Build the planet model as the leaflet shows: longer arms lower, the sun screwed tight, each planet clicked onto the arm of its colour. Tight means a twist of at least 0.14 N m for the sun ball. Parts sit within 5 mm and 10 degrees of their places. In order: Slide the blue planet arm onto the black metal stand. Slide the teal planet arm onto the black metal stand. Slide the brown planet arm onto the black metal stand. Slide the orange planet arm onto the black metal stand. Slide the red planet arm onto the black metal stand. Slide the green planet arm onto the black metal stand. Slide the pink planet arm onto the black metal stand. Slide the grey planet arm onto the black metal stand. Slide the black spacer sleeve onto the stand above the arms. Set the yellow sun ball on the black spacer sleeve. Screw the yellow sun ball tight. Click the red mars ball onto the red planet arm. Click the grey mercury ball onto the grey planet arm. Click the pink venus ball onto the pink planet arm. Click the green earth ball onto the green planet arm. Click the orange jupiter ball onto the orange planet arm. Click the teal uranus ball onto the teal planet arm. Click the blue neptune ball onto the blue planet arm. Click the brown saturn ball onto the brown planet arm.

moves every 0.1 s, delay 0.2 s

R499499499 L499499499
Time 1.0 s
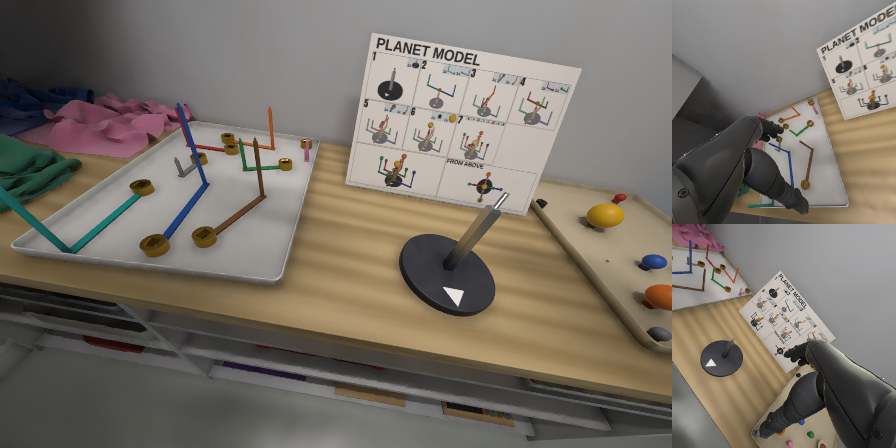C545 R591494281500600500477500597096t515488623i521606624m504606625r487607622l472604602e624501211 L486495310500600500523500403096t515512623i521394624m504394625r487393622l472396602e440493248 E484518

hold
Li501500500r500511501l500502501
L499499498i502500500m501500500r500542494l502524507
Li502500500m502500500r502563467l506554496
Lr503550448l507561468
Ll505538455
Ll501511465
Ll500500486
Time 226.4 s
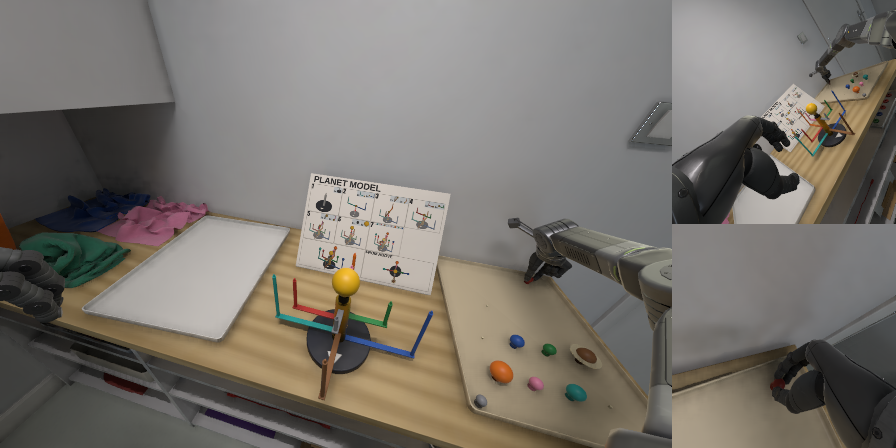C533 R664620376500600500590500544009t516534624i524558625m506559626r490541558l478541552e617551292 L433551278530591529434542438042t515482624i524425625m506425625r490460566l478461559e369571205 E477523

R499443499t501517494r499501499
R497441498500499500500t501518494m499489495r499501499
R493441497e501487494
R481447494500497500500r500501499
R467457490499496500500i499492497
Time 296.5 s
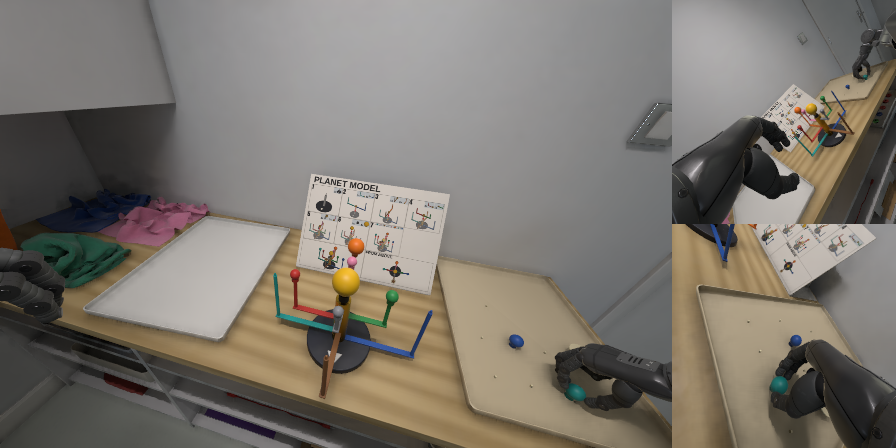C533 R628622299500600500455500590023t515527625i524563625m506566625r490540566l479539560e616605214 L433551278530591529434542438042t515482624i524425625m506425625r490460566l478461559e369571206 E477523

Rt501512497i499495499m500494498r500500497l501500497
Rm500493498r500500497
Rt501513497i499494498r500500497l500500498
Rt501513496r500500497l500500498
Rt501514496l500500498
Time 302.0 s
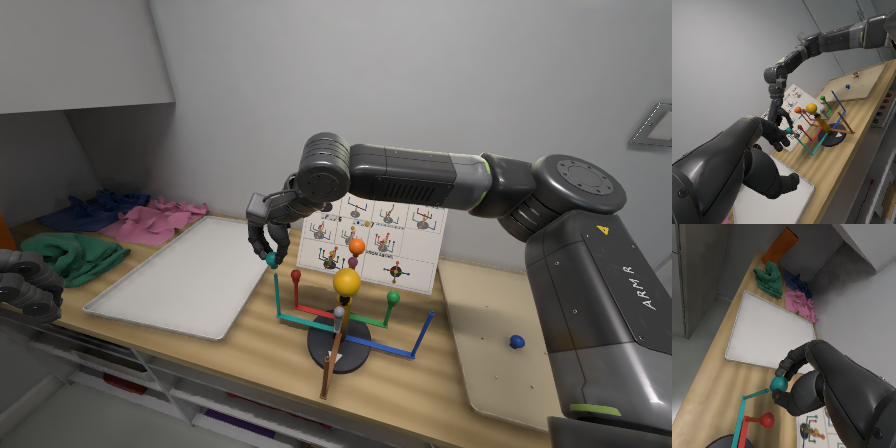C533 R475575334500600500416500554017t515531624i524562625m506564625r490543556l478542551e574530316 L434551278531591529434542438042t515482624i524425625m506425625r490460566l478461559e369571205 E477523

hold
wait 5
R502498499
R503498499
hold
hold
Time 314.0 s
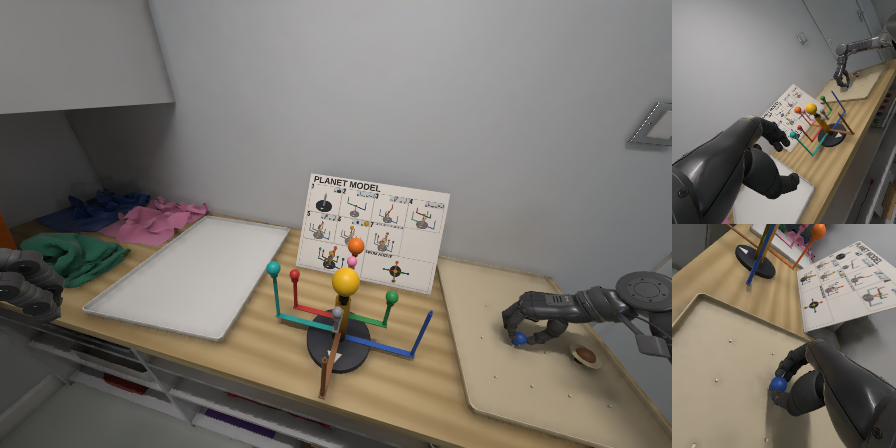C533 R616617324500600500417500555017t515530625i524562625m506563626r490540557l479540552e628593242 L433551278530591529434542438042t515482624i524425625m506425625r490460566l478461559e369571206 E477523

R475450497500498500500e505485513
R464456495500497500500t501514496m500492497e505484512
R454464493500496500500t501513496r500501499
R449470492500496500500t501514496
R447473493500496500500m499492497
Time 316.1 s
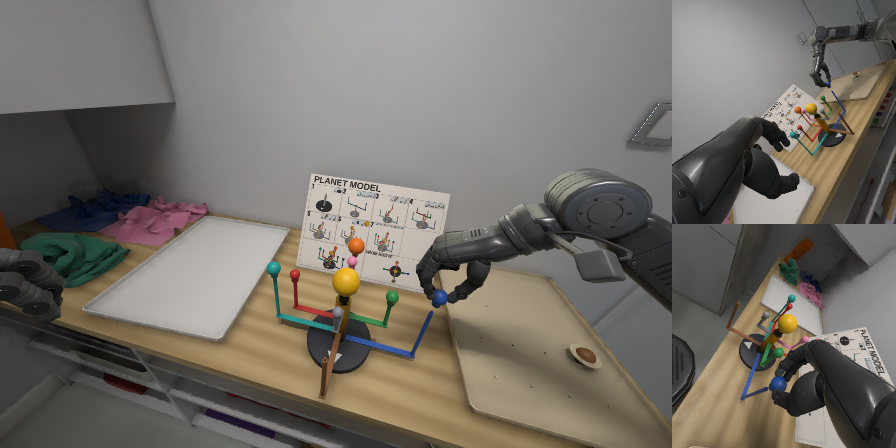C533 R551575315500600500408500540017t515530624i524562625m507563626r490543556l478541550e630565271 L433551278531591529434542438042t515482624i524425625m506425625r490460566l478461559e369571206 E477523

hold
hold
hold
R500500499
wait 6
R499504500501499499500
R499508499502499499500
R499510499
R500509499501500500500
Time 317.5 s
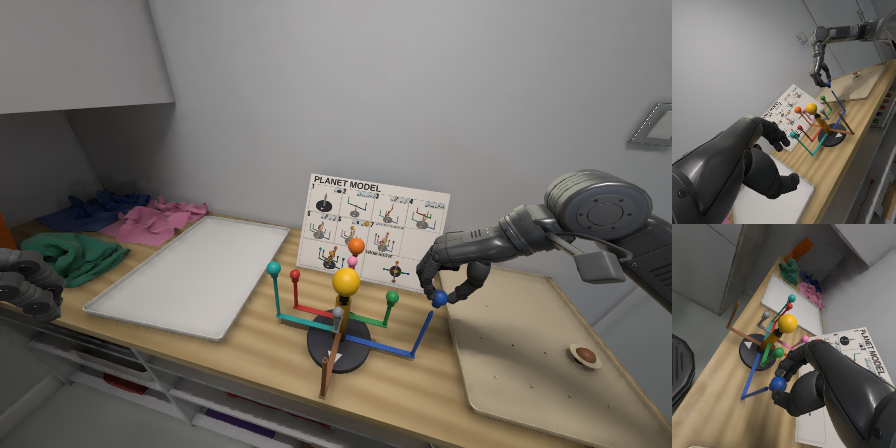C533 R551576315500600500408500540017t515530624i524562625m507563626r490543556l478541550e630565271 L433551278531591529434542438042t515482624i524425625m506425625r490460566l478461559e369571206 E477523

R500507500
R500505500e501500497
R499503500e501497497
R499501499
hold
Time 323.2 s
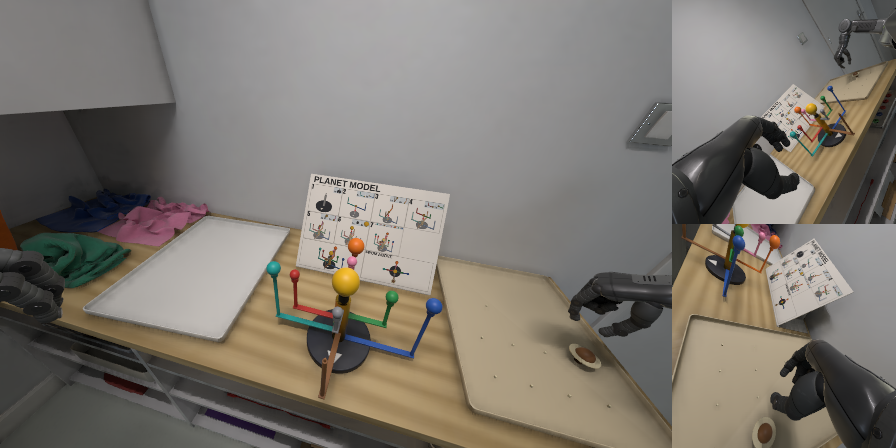C533 R634593316499600501433499574016t515525624i515569625m506543574r490540566l479539559e631585239 L433551278530591529434542438042t515482624i524425625m506425625r490460566l478461559e369571206 E477523

R531530501500505498500
R516527501
R506520501
R500511501
hold
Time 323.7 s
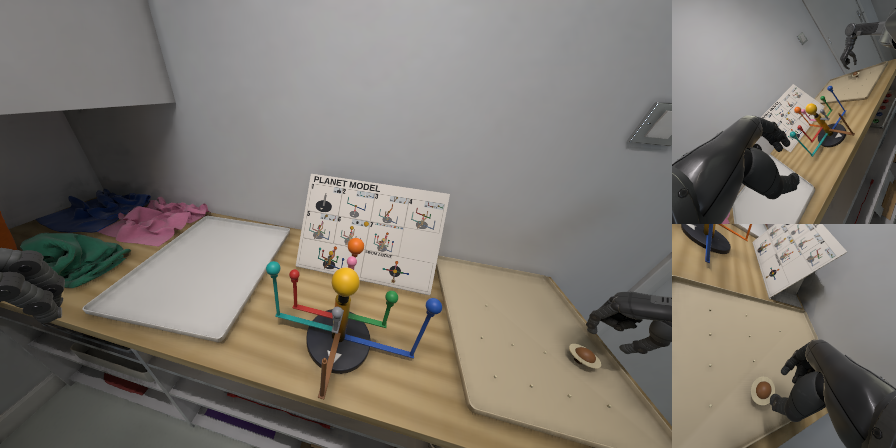C533 R651605316500600500440500580019t515523624i515571625m506543574r490541566l478539560e631586239 L433551278530591529434542438042t515482624i524425625m506425625r490460566l478461559e369571206 E477523

hold
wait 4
R498498500
hold
hold
hold
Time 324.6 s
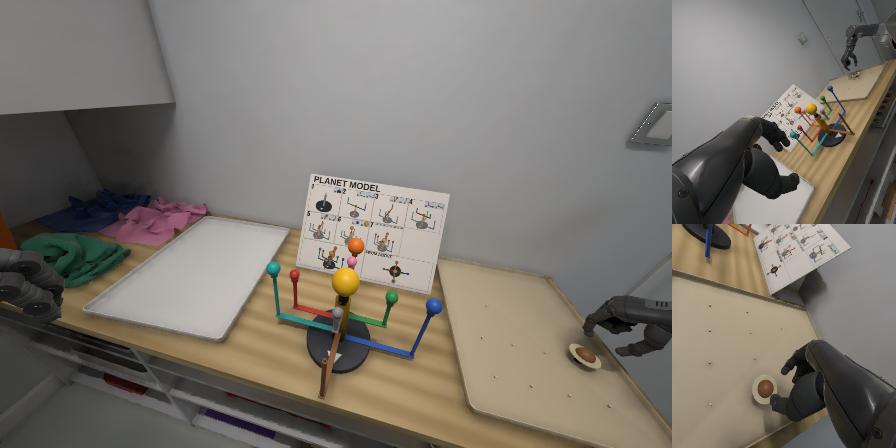C533 R651607316500600500440500580019t515523624i515571625m506543574r490541566l478539560e630587239 L433551278530591529434542438042t515482624i524425625m506425625r490460566l478461559e369571206 E477523

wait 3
R498506501
R498515502
R499523502500501501500
R499526501
R499522500
R499516500
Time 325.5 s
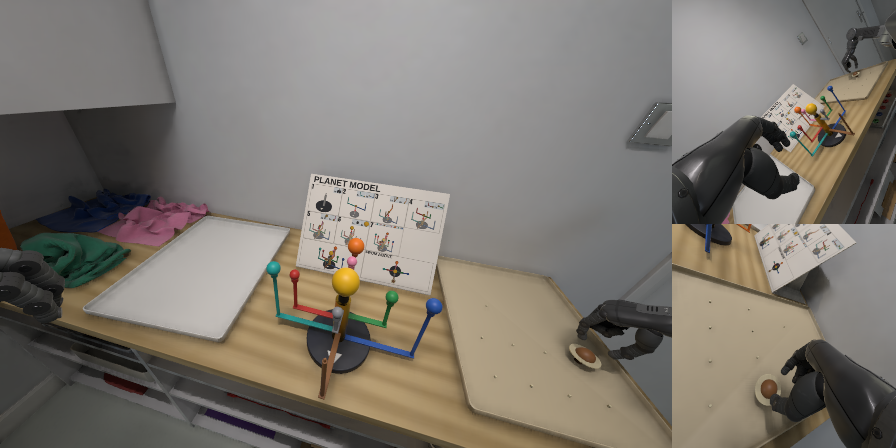C533 R650613317500600500440500580019t515523624i515571625m506543574r490541566l478539560e630589238 L433551278530591529434542438042t515482624i524425625m506425625r490460566l478461559e369571206 E477523

R499507500
R499502500
hold
hold
hold
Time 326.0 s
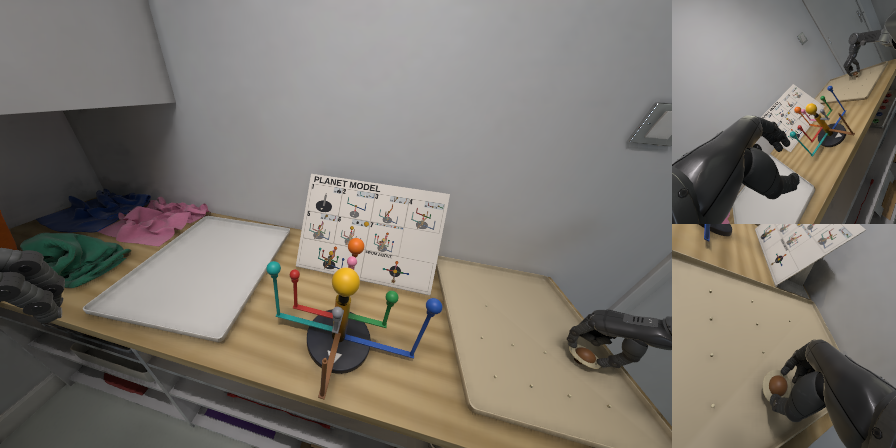C533 R650620317500600500441500581019t515523624i515571625m506543574r490541566l478539560e629592237 L433551278530591529434542438042t515482624i524425625m506425625r490460566l478461559e369571206 E477523

Rt500504500i500496500
hold
Rt500505500
Rt500504500i500494500
Rt500504500
Rt500499500i500494500
Ri501493500
Ri501493500
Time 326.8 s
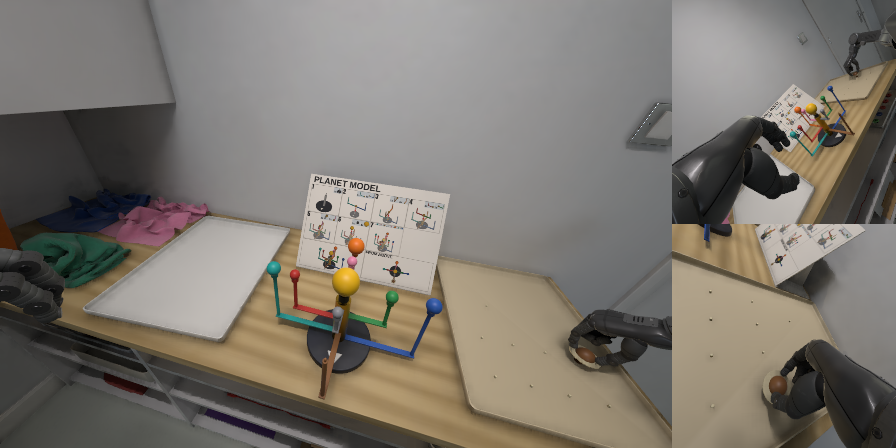C533 R650619317499600500441499581014t515526624i515569626m506543574r490541566l478539560e629592237 L433551278530591529434542438042t515482624i524425625m506425625r490460566l478461559e369571206 E477523

Ri500497499
Rt500508499i501491497m500501499r500500499l501500499
Rm500500498r500500497l501500498
R500501499m500500497l501500497
Rt501507498m500500497r500500497
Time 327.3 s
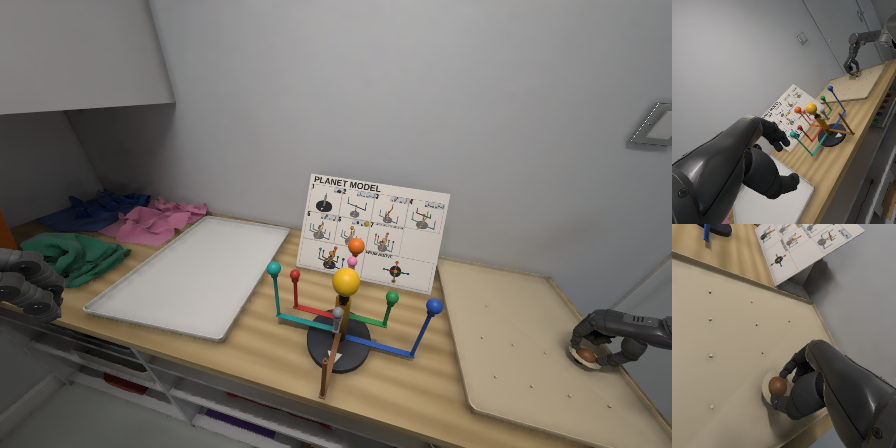C533 R650619317499600501441499581013t515525624i515564626m506543574r490541566l479539560e629592237 L433551278530591529434542438042t515482624i524425625m506425625r490460566l478461559e369571206 E477523

Rm500500497l500501498
hold
R500500499
R500495499e502495499
R500487499
R499474500
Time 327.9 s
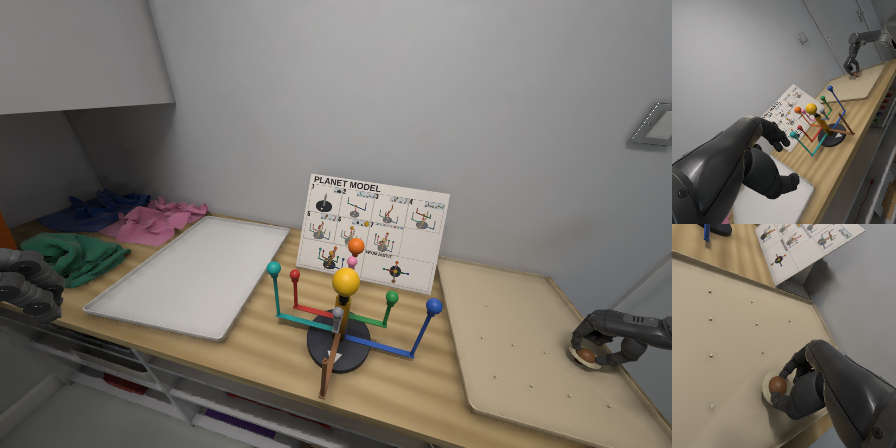C533 R650620317499600500441499581012t515526624i515563625m506544570r490541562l479540556e629592237 L433551278530591529434542438042t515482624i524425625m506425625r490460566l478461559e369571206 E477523

R496464500500499500500
R488455499500498500500t500503500i501497500r500501499
R478452497500496500500t500504500i501496499m500500499l500500499
R475464496500496499500t499499502i499501502m500500505r500499504l500499504
R484484497t499500502i499502502l500499504
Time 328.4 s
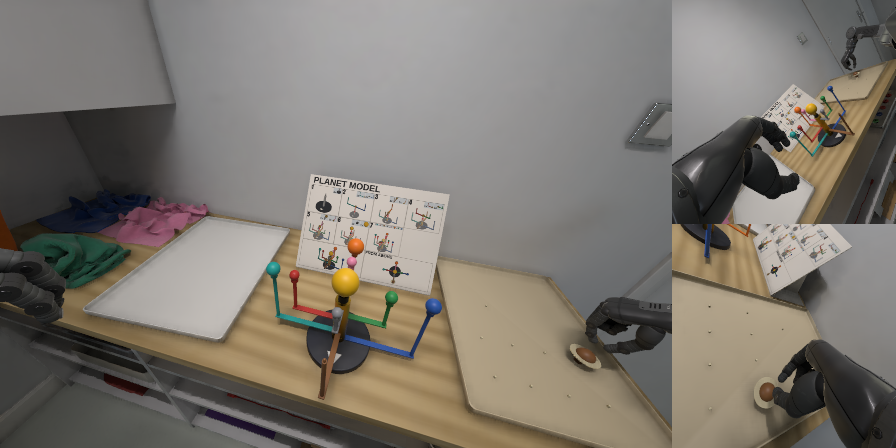C533 R649607316499600500440499580001t516533623i516556624m506543569r490541562l479540556e630588239 L433551278530591529434542438042t515482624i524425625m506425625r490460566l478461559e369571206 E477523

Rt499501501i499501502
Rt500505500i501496500
R499499500500500500500t500506500i501495500
R499499500t500499500i500499500
R503504501t500492500i499510500
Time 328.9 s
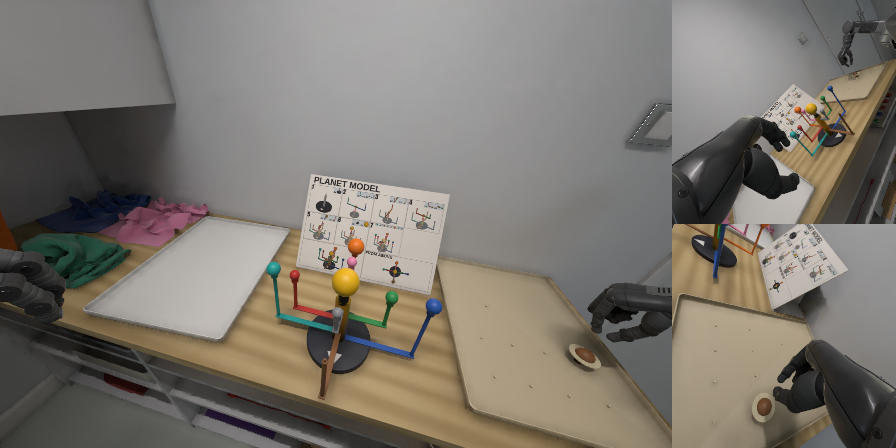C533 R643598315500600500437500578000t515535624i516555626m506543574r490540566l479539560e631587239 L433551278530591529434542438042t515482624i524425625m506425625r490460566l478461559e369571206 E477523

R509511502500501500500t500486500i498517500
R514519502500503500500t500487500i499516500
R517525502500503500500
R514526502499502500500
R509524502
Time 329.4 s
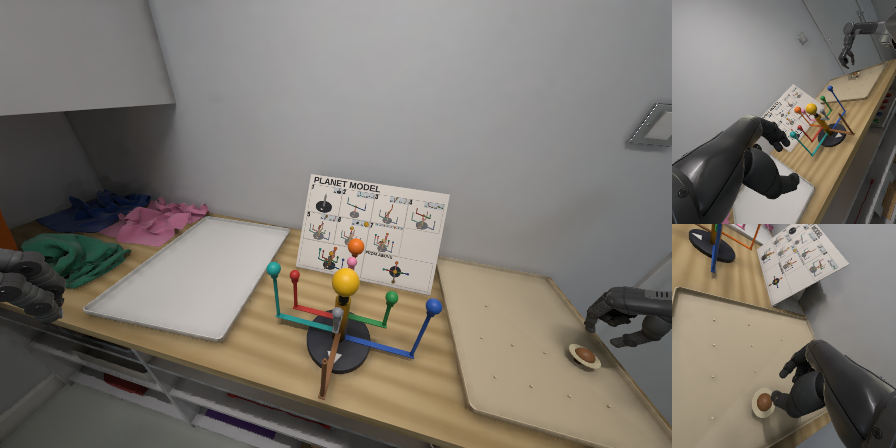C533 R646602316500600500439500579014t515526624i515567626m506543574r490540566l479539560e630587239 L433551278530591529434542438042t515482624i524425625m506425625r490460566l478461559e369571206 E477523

R503521501500501500500
R500517500
R499510500
hold
R499500500
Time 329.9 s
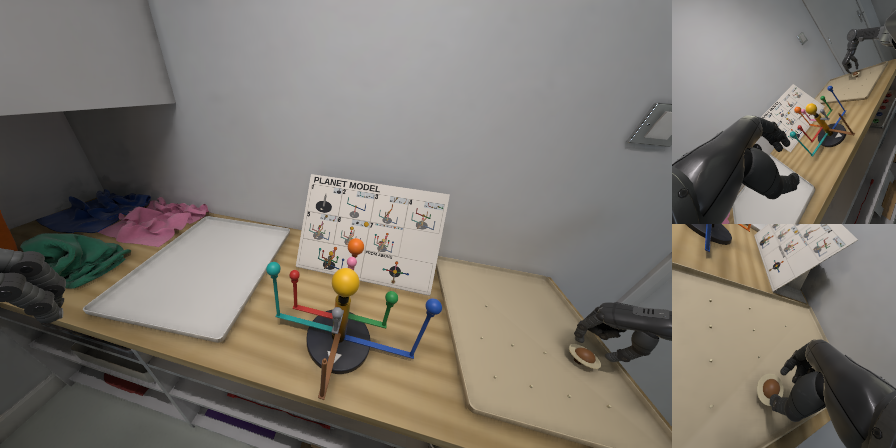C533 R650614316499600500440500580020t515522624i515571626m506543574r490540566l479539560e629590238 L433551278530591529434542438042t515482624i524425625m506425625r490460566l478461559e369571206 E477523

hold
hold
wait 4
R500504501500500499500
R500509501
R500511501
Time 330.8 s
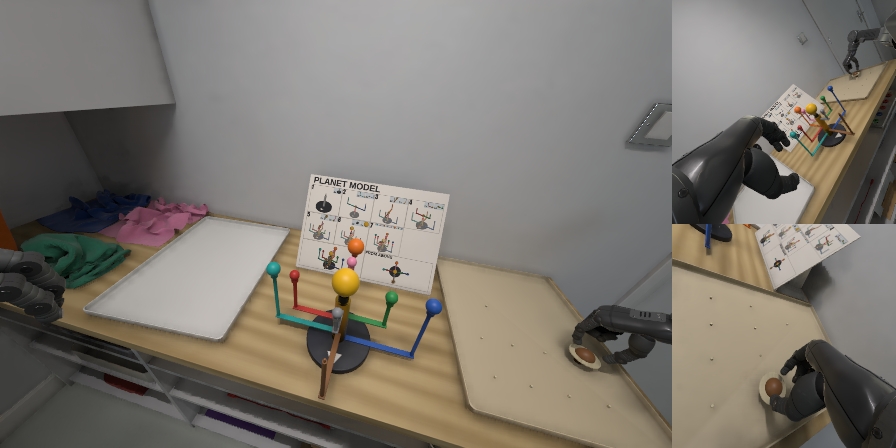C533 R650616316500600500440500580020t515522624i515571626m506543574r490540566l479539560e629591238 L433551278530591529434542438042t515482624i524425625m506425625r490460566l478461559e369571206 E477523

R500509501
R499505500
hold
hold
hold
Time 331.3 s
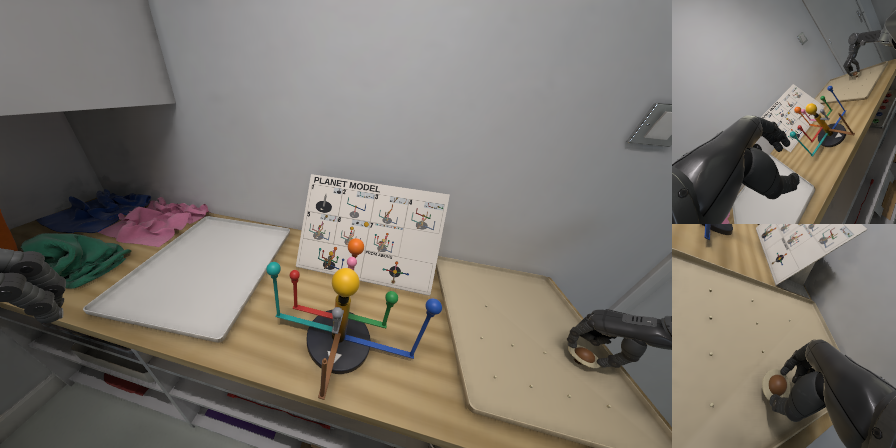C533 R650620317500600500440500580020t515522624i515571626m506543574r490540566l479539560e628592238 L433551278530591529434542438042t515482624i524425625m506425625r490460566l478461559e369571206 E477523

Rt500506500i500494500
hold
Rt500503500i500493499
Rt500500499i500492499
Rt501506499
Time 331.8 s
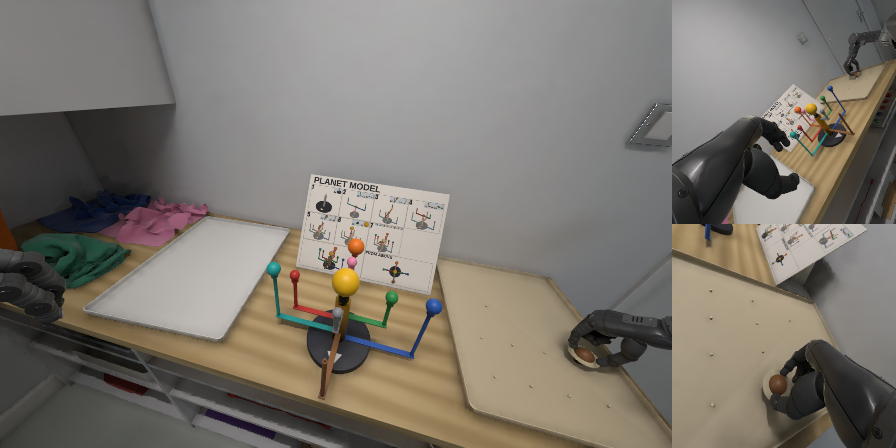C533 R650620317500600500440500580016t515524625i515568626m506543574r490540566l479539560e628592238 L433551278530591529434542438042t515482624i524425625m506425625r490460566l478461559e369571206 E477523

Rt502515497i502487497m500500497r500501498l500500498
Rt502523494i503481493r500500497l501500497
Rt502523494i503479493m500500497
Rt502524494m500500497r500500497l501501497
Rt502525493m500500497r500500497
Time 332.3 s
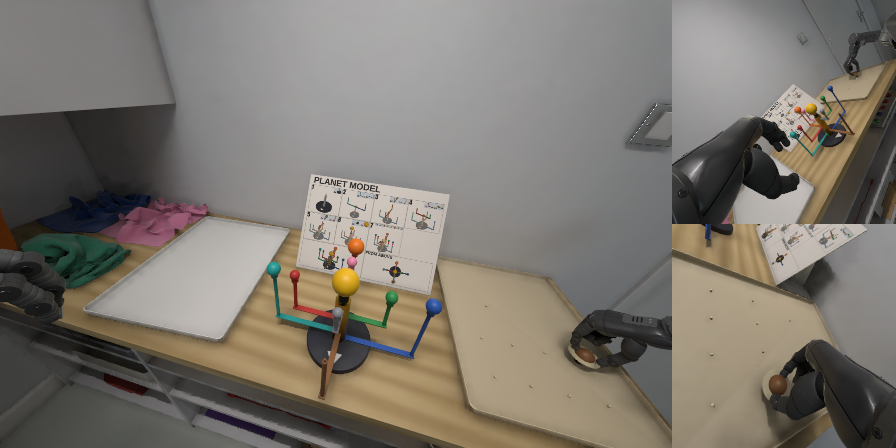C533 R650620317500600500440500580016t515523625i515565625m506544572r490540564l479539557e628592238 L433551278530591529434542438042t515482624i524425625m506425625r490460566l478461559e369571206 E477523

Rm500500497r500500497l500500498
Rm500500497r500500497l500500498
hold
Rm500500497r500501497l500501498
R500499500
R500497500m500500497l500501498
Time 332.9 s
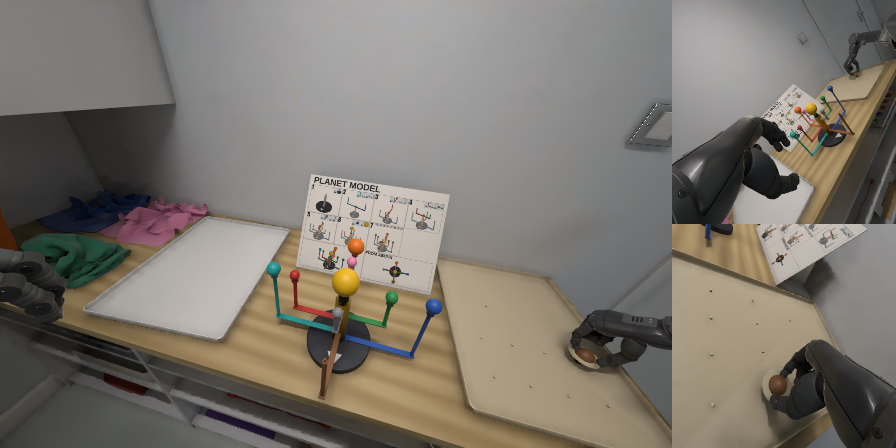C533 R650620317500600500440500580015t515523625i515564625m507544567r491540559l479540553e628592238 L433551278530591529434542438042t515482624i524425625m506425625r490460566l478461559e369571206 E477523

R499495500m500501498r499501499
R499493500
R499492500
R499492500t502524493m500501499r500502499l500501499
R499494500
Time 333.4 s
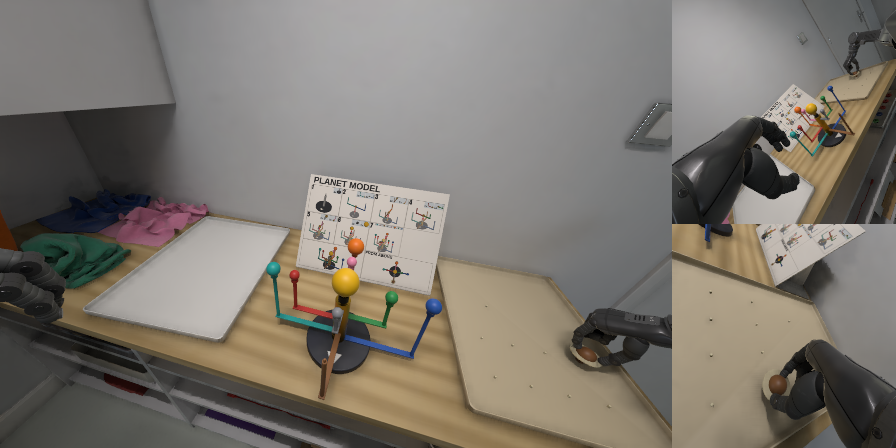C533 R651618317500600500440500580016t515524625i515565626m507545563r490541557l478541551e629592238 L433551278530591529434542438042t515482624i524425625m506425625r490460566l478461559e369571206 E477523

hold
hold
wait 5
R499490500
R499481500e504491502
R497468500e505487503
